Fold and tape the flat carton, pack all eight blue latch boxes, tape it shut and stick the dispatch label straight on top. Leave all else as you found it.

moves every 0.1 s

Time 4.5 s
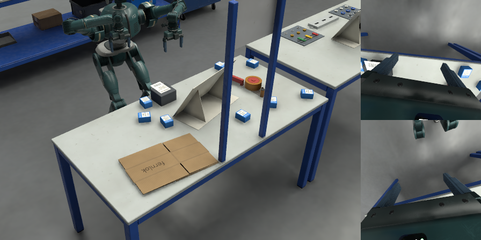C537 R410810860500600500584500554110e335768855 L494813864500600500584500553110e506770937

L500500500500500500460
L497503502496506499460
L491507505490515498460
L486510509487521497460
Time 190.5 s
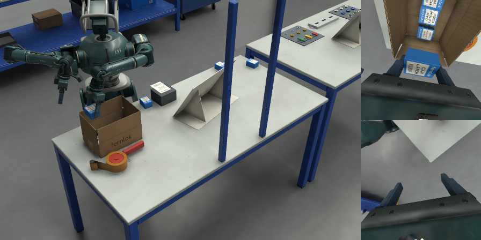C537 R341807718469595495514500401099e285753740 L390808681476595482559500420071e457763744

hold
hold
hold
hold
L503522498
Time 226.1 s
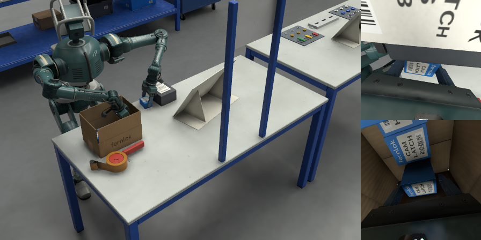C537 R429848711525595518441500581087e345773684 L450860778473595485548500413072e474789858

R500455500e491477502 L507462496500496500500
R500443500e491472504 L508452489500491500500
R499446500e492475505 L509452480500486500500
R497447498e491477505 L510451469500480500500e510485480
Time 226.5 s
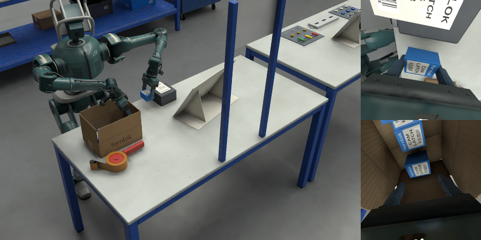C537 R428828711525595518441500581087e342763685 L454842773475595482559500420072e474786858

R493448497500500500512e488478504 L508449462500475500500e513479471
R483454494e480481501 L505450459500472500500e513475466
R472460490 L501452458500470500500
R460467485499500501500 L494454460500469500500
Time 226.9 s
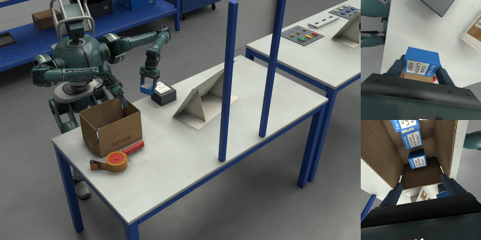C537 R421808708525595518441500581099e333754686 L456821756484595474586500449072e479776843

R451472482 L488457462499468500500
R445479480e447497495 L483464467499467500500
R442484479500499501500e444501498 L479470472499467500500e495466463
R440489478e444507499 L476476478500467500500e491465465
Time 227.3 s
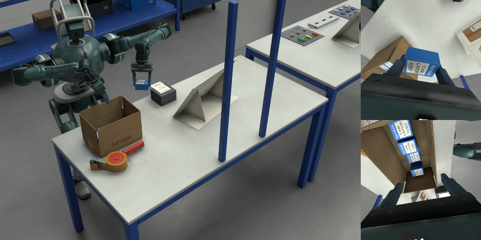C537 R399798700525595517441501581099e310753684 L449805742498595469600500494072e479763827

R440493477499500502500e444512501 L475483483500467500500e488468466
R440498477e445516505 L475490486500466500500e486471467
R439501477e447521508 L476495488499466500500e483473467
R439504477500499501500e449524510 L478497488499467500500e481474468
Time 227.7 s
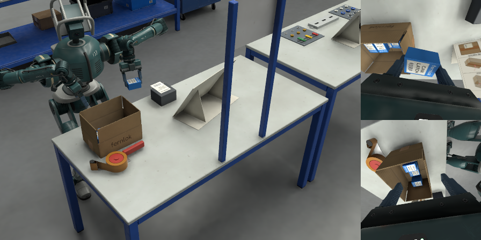C537 R373796691524596516441501581099e287760686 L438800735513595472591500542072e473750813

R439507477499499502500e451527513 L480498488500467500500e479476467
R439510477e455529516 L483500486500467500500e477479466
R440513477e459531519 L485501483499467500500e475482465
R440515477499500502500e463531521 L485502479499467500500e473485463
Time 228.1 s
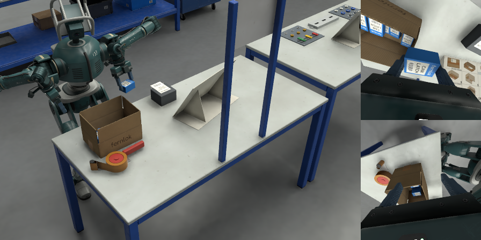C537 R347799682523596516440501580099e267772693 L430800729525595481560500580072e463741798

R444515479 L486502477500468500500e472489462
R465511487 L486503475500468500500e471493463
R487505495 L487505475499467500500e470497464
L487507475499467500500e470501465
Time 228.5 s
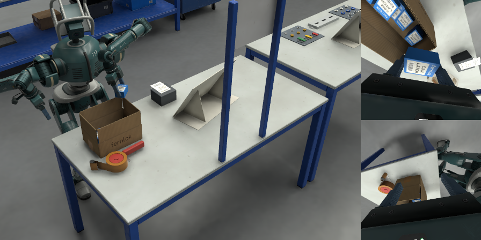C537 R332803677522596515440501580099e258781699 L424802719531595495516500599072e450738782

L486507475499467500500
L484507475499467500500
L484508475499468500500
L485509475500468500500
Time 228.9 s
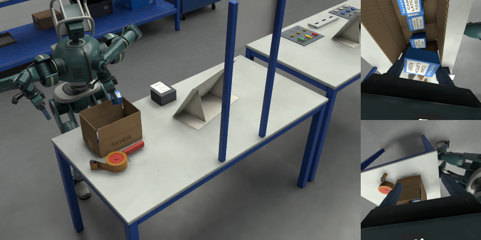C537 R332803676521597515440500580099e258780699 L417805708529595510468500595072e438741768

L486509476500470500500
L490505485500481500500
L496501495499493500500
L500499500
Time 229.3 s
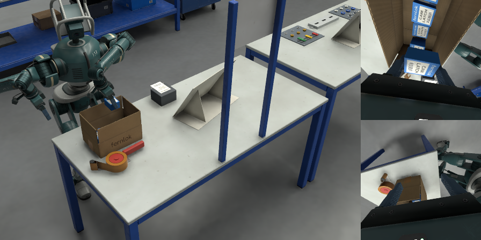C537 R332803676521597515440500580099e259780699 L413808702525595518442500581072e430747760

hold
hold
hold
L503522496e498507494
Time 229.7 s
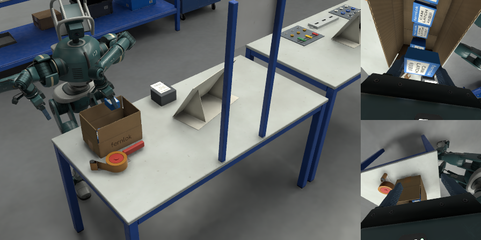C537 R332803676521597515440500580099e259780699 L414808702525595517442501581072e430747760

L506544492
L505555493
L503552496
L500547500
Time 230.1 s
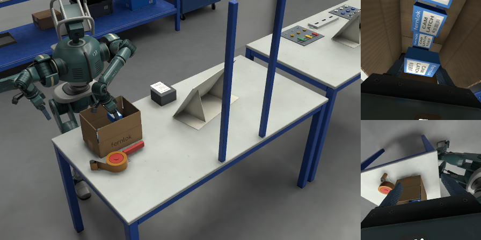C537 R332803676521597515440500580099e259780699 L415831699525595518442500581072e432756755

L499542500500500500500e499519491
L500534500
L500527500
L500522500
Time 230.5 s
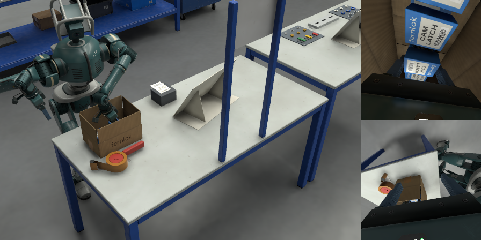C537 R332803676521597515440500580099e259780699 L415845699525595518442500581072e432763752

L500518500500500500516e506517497
L500510500
L500503500
hold
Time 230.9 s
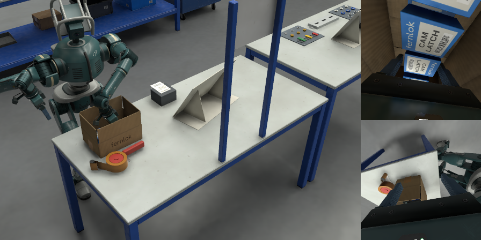C537 R332803676521597515440500580099e259780699 L415848699525595518442500581088e433768751

hold
hold
R518501494497487501510 L500477500
R537501487495474501500 L500454500
R547501484494469502500 L501444500
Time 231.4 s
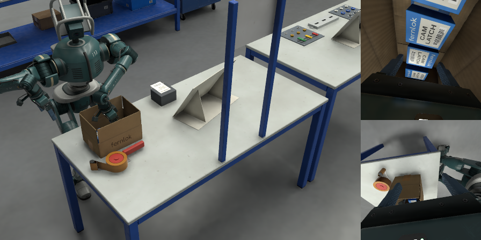C537 R340803674517597516427502568108e265775694 L415839699525595518442500581088e433763753

R546501485493469501500 L501446500e497473510
R545501484493468501500 L501447500500502500500e495474510
R545500484493469501500 L502453500500505499460e495479509
R546500484493469501500 L504463500501510499460e498484508
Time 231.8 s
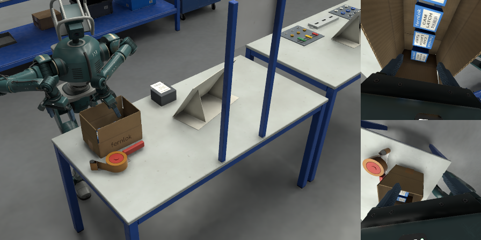C537 R359804667508599513404504528109e285766685 L416817699526595517445501583087e432753757

R546500484493469500500 L507472499501516499460e501487508
R546501483493468500500 L510482499501524499460e506490509
R546501483492468501500 L512491499501529498460e510493510
R547501483492469501500 L512495498501531498460e513493511
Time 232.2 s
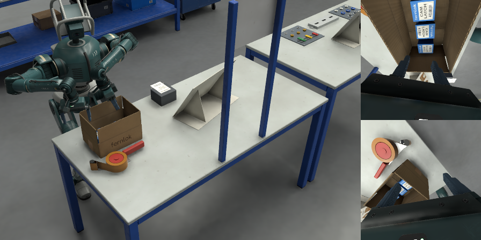C537 R378804660502600506402503482109e306762680 L419808699532594508474500597051e435748761

R544500484493471501500 L512497498500532498500e516494512
R528500490496482500500 L512498498500532498500e518495514
R510500496498493500500 L512498498500533498500e519497515
L511497497500533498500e520498516
